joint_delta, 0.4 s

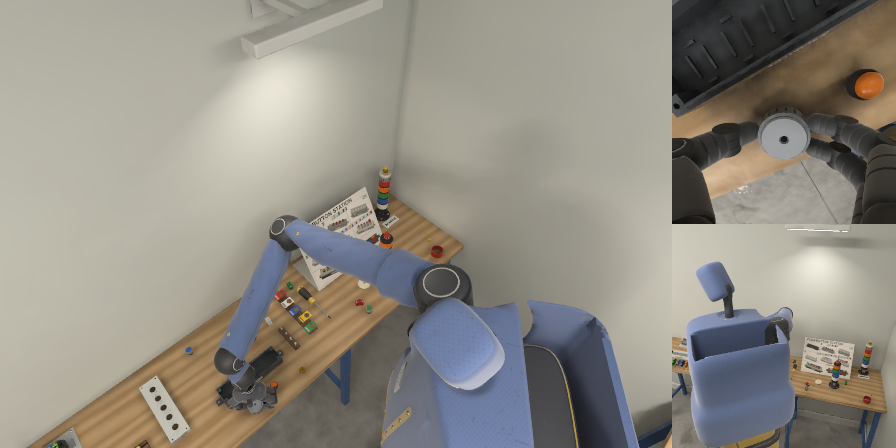R joints 75 30 -110 104 -65 -20 -40, 627 -104 817, 1 1 -100, -93 -37 -1, 50, tips 0 -38 165, 15 34 164, -15 34 163. Torso joints 894. Base. Camera 220 346 2386, 14 -65 -75, -98 -19 -1

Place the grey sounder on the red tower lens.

R495499499495505497496496t500504499i500500503m500499503 B500500500
